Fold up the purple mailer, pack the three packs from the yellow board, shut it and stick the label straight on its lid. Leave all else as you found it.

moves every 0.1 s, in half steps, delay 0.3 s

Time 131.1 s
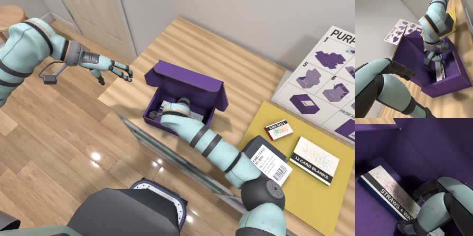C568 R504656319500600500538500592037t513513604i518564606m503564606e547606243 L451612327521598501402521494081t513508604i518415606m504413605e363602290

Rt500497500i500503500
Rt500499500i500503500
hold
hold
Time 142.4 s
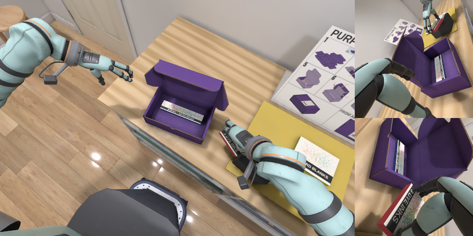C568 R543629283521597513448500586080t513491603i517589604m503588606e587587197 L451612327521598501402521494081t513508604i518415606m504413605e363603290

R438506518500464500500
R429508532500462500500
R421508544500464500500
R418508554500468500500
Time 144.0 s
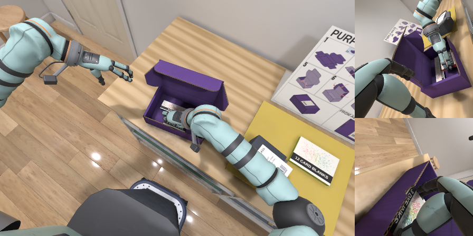C568 R498650306510597522408500539080t513491603i517589604m503588606e563604233 L451612327521598501402521495081t513508604i518415606m504413605e363602290

R510504520
R510500520
R507500511
R503500503t500515503i500490503m500496500
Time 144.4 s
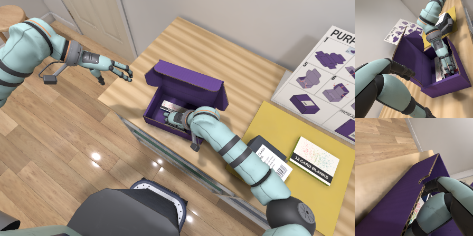C568 R499655308509597522408500539080t513491603i517589604m503588606e561607232 L451612327521598501402521494081t513508604i518415606m504413605e363602290

Rt500505501i500497501m500499500
Rt500499500i500501500m500501500
Rt500499500i500501499m500502500
Rt500499500i500502499m500502499
Rt500499500i500503498m500503499
Rt500497499i500506496m500506497
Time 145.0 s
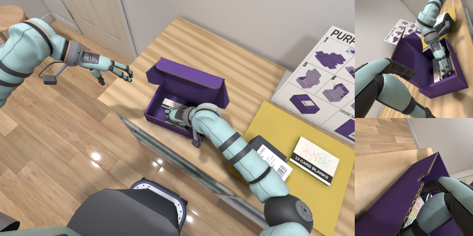C568 R500655310509597522408500539080t513489603i518590604m503589605e559607234 L451612327521598501402521494081t513508604i518415606m504413605e363603290

Rt500493496i500511492m500506496
Rt500494496i500512491m500504497
Rt500497498i500505495
Ri500498501
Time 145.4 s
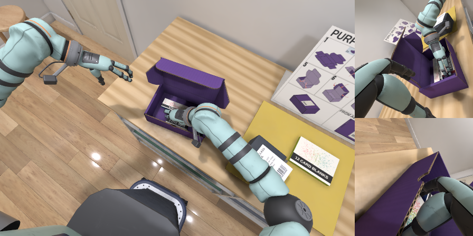C568 R500655311509597522408500539080t513486602i518592603m503592604e559607234 L451612327521598501402521494081t513508604i518415606m504413605e363603290

Rt501501500i500494504
Rt501502500i500495504
Rt500501500
Rt500501500
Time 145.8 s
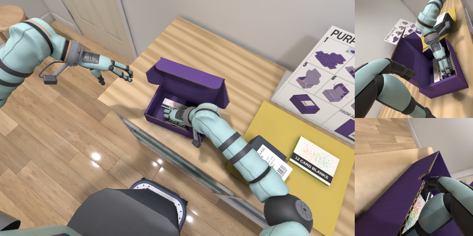C568 R500656311510597522408500539080t513481599i518601597m503596601e559607234 L451612327521598501402521494081t513508604i518415606m504413605e363602290

hold
Rt499500500
hold
hold
hold
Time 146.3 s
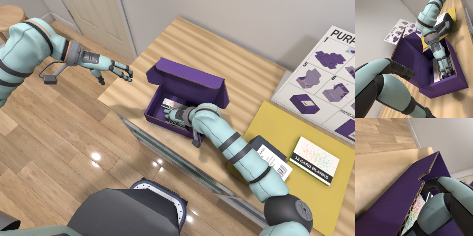C568 R500656311510597522408500539080t512483599i517596601m503596601e559607234 L451612327521598501402521494081t513508604i518415606m504413605e363602290

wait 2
R500476494
R499454491
R499436485503500499500
R498426479507500498500
R501422469514500496500
R512428462517502493500t501497499i500503498m500503498
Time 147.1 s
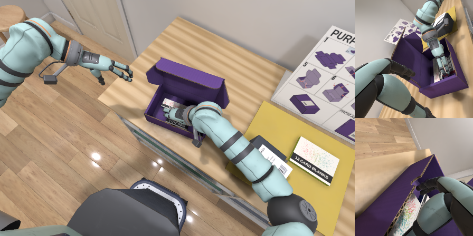C568 R500651310510597522408500539080t512483599i517596601m503596601e561604234 L451612327521598501402521494081t513508604i518415606m504413605e363602290

R541454458509514497500t500496498i500504497m500504498
R570480457499528502500
R585490458492536504500
R585492456492536504500
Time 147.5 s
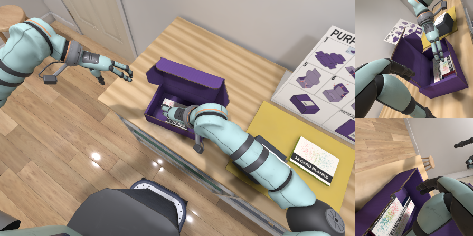C568 R501635304514594531408500540080t512483599i517596600m503596601e568597231 L451612327521598501402521495081t513508604i518415606m504413605e363602290

R585494458494536505500
R584492462494536505500t500497498i500503498m500503498
R582492467494536505500t500491493i500509494m500509493
R582492474494536505500t501491493i500510493m500510492
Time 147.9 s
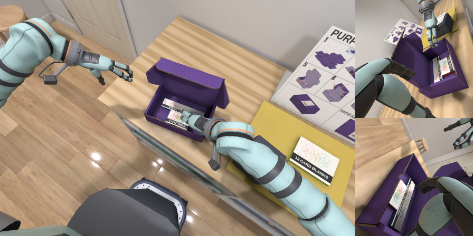C568 R518632295518595525421499561080t512479598i518599598m503600599e579594217 L451612327521598501402521495081t513508604i518415606m504413605e363603290

R580494479494536505500i500508494
R579494483496536505500t500497496
R580494486496536505500
R580492486496536505500
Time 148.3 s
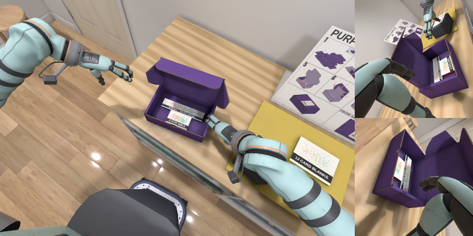C568 R537631287520597516441499581080t513472593i518606593m503607594e586589203 L451612327521598501402521494081t513508604i518415606m504413605e363603290

R578494485498536508500
R578494485498536508500
R579494483498536506500
R581494484498536506500
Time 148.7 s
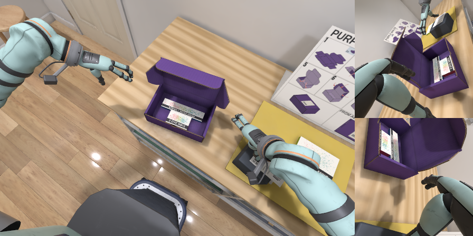C568 R555630284519598507465500594080t513469589i518610590m503610591e588584193 L451612327521598501402521494081t513508604i518415606m504413605e363603290

R583496484500536506500
R583498484500536506500
R585500483500536506500
R588502482501536504500
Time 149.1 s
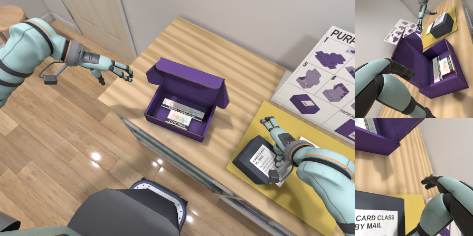C568 R573629280514599501493500600080t513469589i518610590m503610591e589579186 L451612327521598501402521495081t513508604i518415606m504413605e363603290

R590504482503536505500
R590504482503536505500
R590504482503536505500
R590506482503536505500
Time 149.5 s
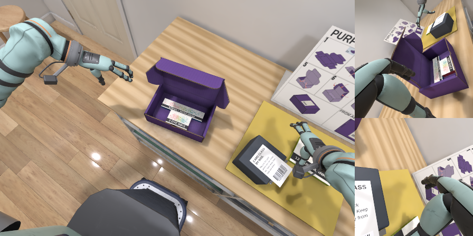C568 R592630277508600498521500598080t513469589i518610590m503610591e590577181 L451612327521598501402521494081t513508604i518415606m504413605e363603290

R590506482503536505500
R583504482503534505500
R550500489503520503500
R514498496503506499500
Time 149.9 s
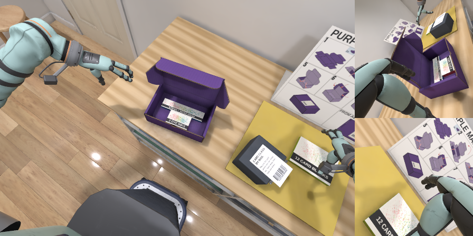C568 R612632273502600499547500588080t513469589i518610590m503610591e590577180 L451612327521598501402521494081t513508604i518415606m504413605e363603290

hold
hold
hold
hold
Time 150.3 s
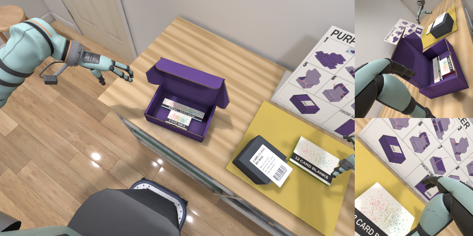C568 R624633271499600500560500580080t513469589i518610590m503610591e590578181 L451612327521598501402521494081t513508604i518415606m504413605e363603290

R496496501
hold
hold
hold
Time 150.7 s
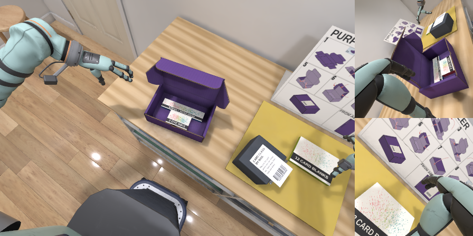C568 R624633271500600500560500580080t513469589i518610590m503610591e589578181 L451612327521598501402521494081t513508604i518415606m504413605e363602290

R496528499t500501501i500498501m500499501
R496560501t500502503i500496503m500497503
R496568501t500502502i500497502m500499500
R496562501t500506505i500495504m500498501
R498556499t500501501i500499501
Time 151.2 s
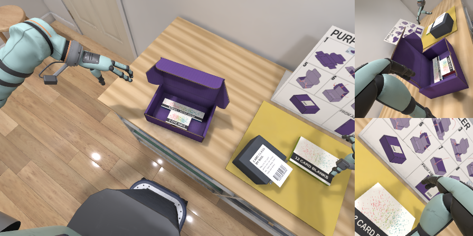C568 R623635271500600500560500580080t513469589i518610590m503610591e589580182 L451612327521598501402521495081t513508604i518415606m504413605e363602290

R499550497500498500500t500504502i500496502m500497502
R497534497t500499499i500499500m500499501
R498516499t501500500i500498501
R498506499t500504503i500495503m500499500
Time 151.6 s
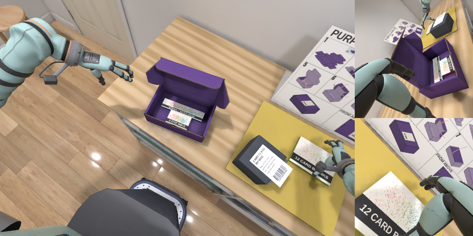C568 R623650272500600500560500580080t513473593i518605594m503608593e588588184 L451612327521598501402521494081t513508604i518415606m504413605e363602290

Rt500499500i500501500m500499501
Rt500501501i500501500
Rt500502501i501500500m500498501
Rt500504503i500497502m500497502
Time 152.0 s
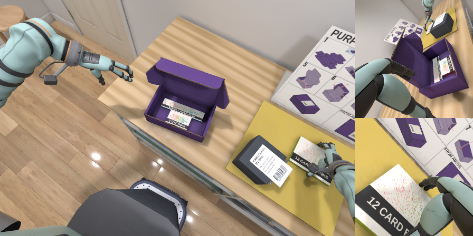C568 R623656272500600500560500580080t513474593i517603595m503606594e587591185 L451612327521598501402521495081t513508604i518415606m504413605e363602290

Rt500500501i500498501m500499501
Rt500498499i500494504m500494505
Rt500496497i500502499m500489507
Rt500504502i500498501m500499500
Rt500511506i500495502m500500498
Rt500517508i500490504m500500498
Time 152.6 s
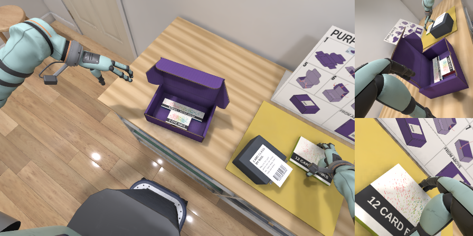C568 R623656272500600500560500580080t513475595i518601596m503603596e587591185 L451612327521598501402521494081t513508604i518415606m504413605e363603290

Rt500511505i500494502m500500499
Rt500511505i500493503m500498501
Rt500511505i499492504m500497502
Rt500512505i499490504m500496502
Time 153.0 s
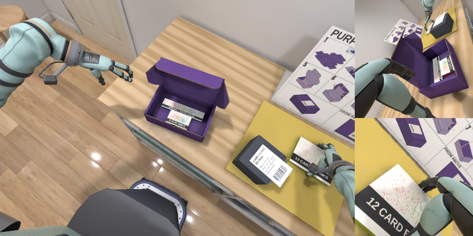C568 R623656272500600500560500580080t513477596i518599597m503600598e587591185 L451612326521598501402521495081t513508604i518415606m504413605e363602290

Rt500514506i499489505m500495502
Rt500515506i500488505m500494502
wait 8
R499490497
R499480497
R500464500
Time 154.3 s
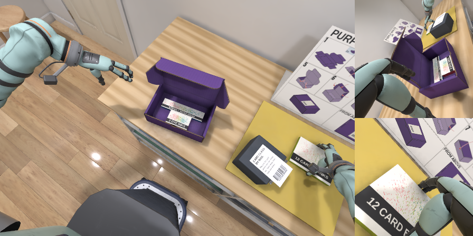C568 R623656272500600500560500580080t513479598i518598598m503599599e587591185 L451612327521598501402521495081t513508604i518415606m504413605e363603290

R498450499
R498434499t501515505i499488504
R498428499
R499452497
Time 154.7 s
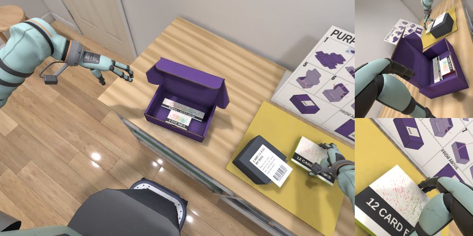C568 R623652272500600500560500580080t513479598i518598598m503599599e588589184 L451612327521598501402521495081t513508604i518415606m504413605e363603290

hold
R498494499
hold
R496490499
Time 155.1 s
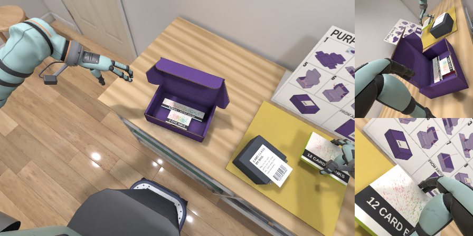C568 R623640272500600500560500580080t514479597i518599598m503599599e589582182 L451612327521598501402521495081t513508604i518415606m504413605e363602290

R483462501
R465436504500498500500t499513505i500487505
R446440506500496500500
R430458509500494500500
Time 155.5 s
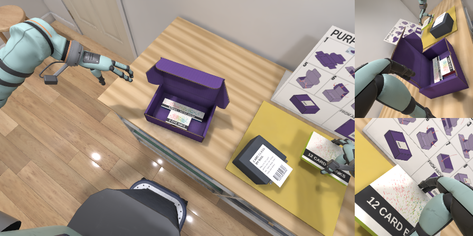C568 R623639272500600500560500580080t514480597i518599598m503599599e589582182 L451612327521598501402521495081t513508604i518415606m504413605e363603290

R413478510500494500500
R403492509500492500500
R398498510499492502500
R396500511499494502500
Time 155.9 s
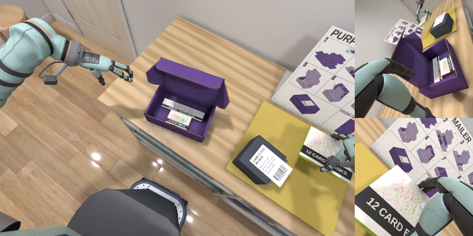C568 R612628274500600500557500582080t513479598i518598598m503599599e590576180 L451612326521598501402521495081t513508604i518415606m504413605e363602290

R394500510500494500500
R396500509500492500500
R396500509499492502500
R396500511499494502500
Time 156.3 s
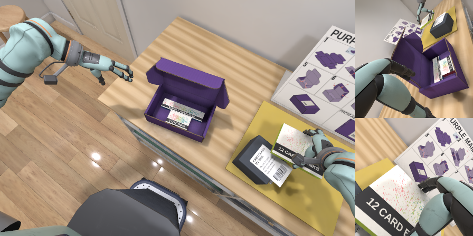C568 R590628276500600500553500585080t513479598i518598599m503599599e590577182 L451612327521598501402521494081t513508604i518415606m504413605e363602290

R396502511500494500500
R396500509500492500500
R398500510499492502500m500494502
R399500514499494502500
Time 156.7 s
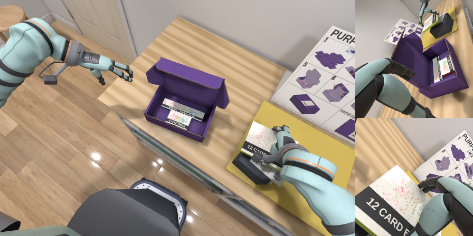C568 R567629279500600500549500587080t513479598i518598599m503599599e589582191 L451612327521598501402521494081t513508604i518415606m504413605e363602290

R401502521500494500500
R405504529500494500500
R411508541499494502500t501512505i499487505
R417508551499494502500
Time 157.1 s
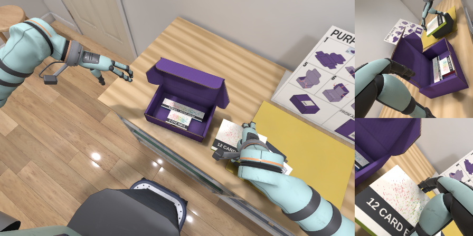C568 R544629282500600500545500590080t513479598i518598599m503599599e585589205 L451612327521598501402521494081t513508604i518415606m504413605e363602290

R421508557
R426508560502498501500
R432508562502496501500
R438506564
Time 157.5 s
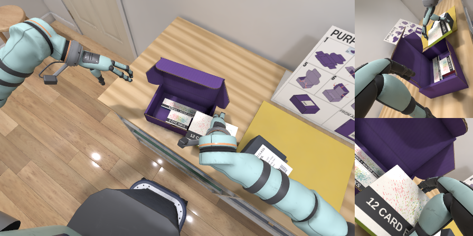C568 R524632291500600499541501591080t513479598i518598599m503598599e574594225 L451612327521598501402521494081t513508604i518415606m504413605e363602290

R444502564
R452500558
R474500536t499513504
hold
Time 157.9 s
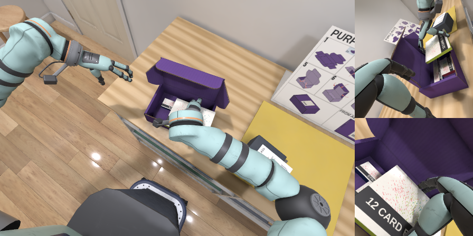C568 R508634306500600499539501592080t514479598i518598599m503598600e560597240 L451612327521598501402521494081t513508604i518415606m504413605e363602290

hold
hold
hold
hold
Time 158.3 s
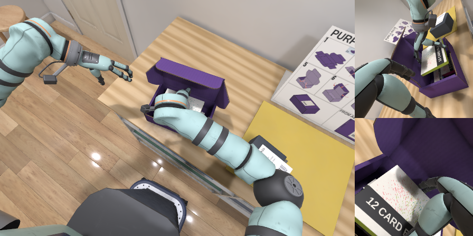C568 R501635314500600499539500592080t514479598i518598599m503598599e551597246 L451612327521598501402521494081t513508604i518415606m504413605e363602290

Rt498511504i500486504
R503496497
hold
hold
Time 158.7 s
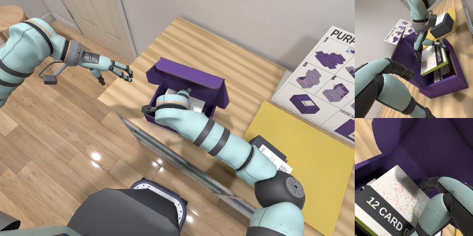C568 R502635314500600500539500592080t514480598i518599599m503599599e551597246 L451612327521598501402521495081t513508604i518415606m504413605e363602290

hold
hold
R503520509
R507544519
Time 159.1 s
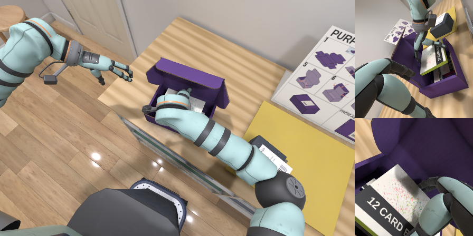C568 R502635314500600500539500592080t513480598i518598598m503599599e552597245 L451612327521598501402521494081t513508604i518415606m504413605e363602290

R506558513
R505562504
R503552499e492518493
R501538496e495512496
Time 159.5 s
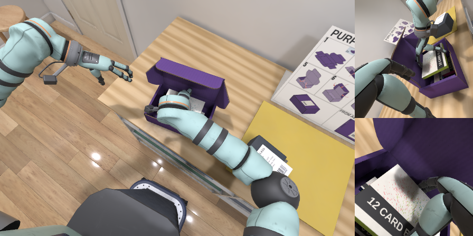C568 R503642317500600500539500592080t513480598i518598598m503599599e550599245 L451612327521598501402521494081t513508604i518415606m504413605e363602290

R501518496
hold
Rt500510504i499485505m501493502
hold
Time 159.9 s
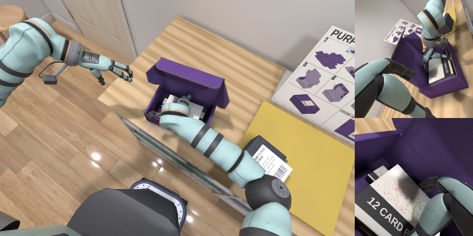C568 R503653317500600500539500592080t513480598i518598598m503599599e549603244 L451612327521598501402521494081t513508604i518415606m504413605e363602290

Rt499507503i499489504m500495501
Rt500503501i500497501m500498500
Rt500500499i500501500m500501500
Rt499499499i500501499m500501499
Rt498498499i500501499m500502499
Rt499497498i500501498m500502498
Rt499496497i500503497m500504497
R501498498t499496497m500504497
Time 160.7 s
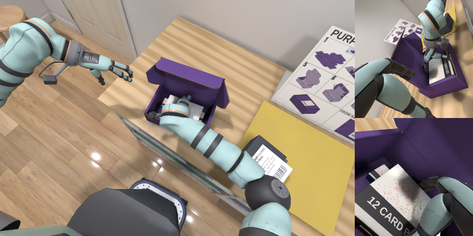C568 R503653317500600500539500592080t513479597i518601597m504601598e549604244 L451612327521598501402521494081t513508604i518415606m504413605e363602290

Rt500498498i500502499m500504497
Ri500500501
Rt501498498m500504497
hold
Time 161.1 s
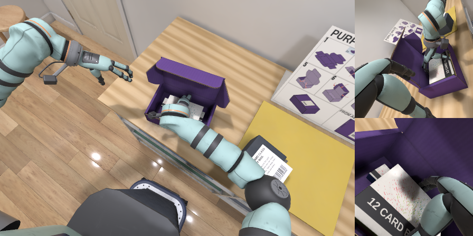C568 R503653317500600500539500592080t512475595i518603594m504602597e549604244 L451612327521598501402521494081t513508604i518415606m504413605e363602290

Rm499504498
Rt501496498
hold
Rt501495497m500504498
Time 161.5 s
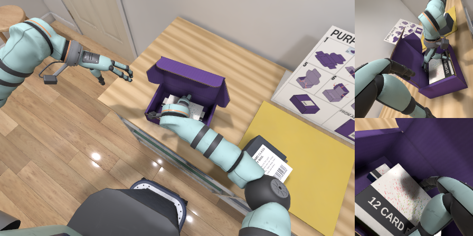C568 R503653317500600500539500592080t512476595i518603595m504603595e549604244 L451612327521598501402521494081t513508604i518415606m504413605e363602290

R501492498
R501478498t501495496
R501462496t500497498i500497502m500502501
R502448492t500504503i500492506m500494506
R504436487t500508506i500488508m500489508
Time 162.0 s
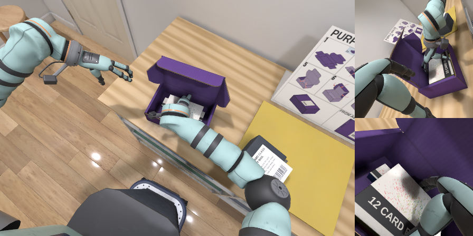C568 R503653317500600500539500592080t513476595i518603595m503603595e549604244 L451612327521598501402521494081t513508604i518415606m504413605e363602290

R513430473t500509506i500487507m500487508
R522436459500498500500t500508504i500491504m500487505
R534452446503486499500t500506503i500493503m500494503e556478468
R545468439505472497500t500505503i500497501m500495501
